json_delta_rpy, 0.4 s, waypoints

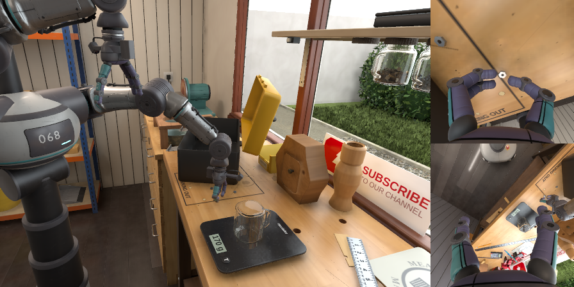R 325 23 357, 0 0 -100, 0 100 0, 83, tips 0 -50 96, 8 49 97, -8 49 97. L 428 271 13, 0 0 -100, 15 -99 0, 13, tips 0 12 84, 8 -12 85, -8 -12 84. Camera 722 -346 462, -42 83 -37, 89 46 3

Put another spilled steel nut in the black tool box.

{"left": {"position": {"x": -0.6, "y": -0.3, "z": -14.3}, "rotation": {"roll": 0.0, "pitch": 0.0, "yaw": 0.5}, "index": {"index_x": 0.0, "index_y": -0.1, "index_z": -0.1}, "middle": {"middle_x": 0.0, "middle_y": -0.1, "middle_z": -0.1}}}
